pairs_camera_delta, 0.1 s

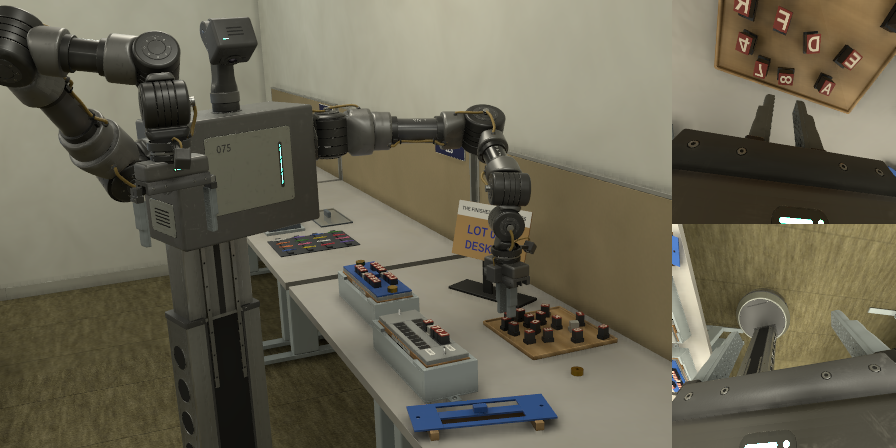R -257 12 1272, 6 96 26, -79 21 -58, 110. L 395 198 1791, 6 97 25, 42 21 -88, 24. Base. Camera 750, -6 -96 -26

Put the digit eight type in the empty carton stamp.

R: position x=-1 y=+0 z=-1 | L: position x=+19 y=+3 z=+11 rotation rx=-0.4 ry=-7.0 rz=-2.0 | base forward=+0 left=+0 turn_left=+0.0
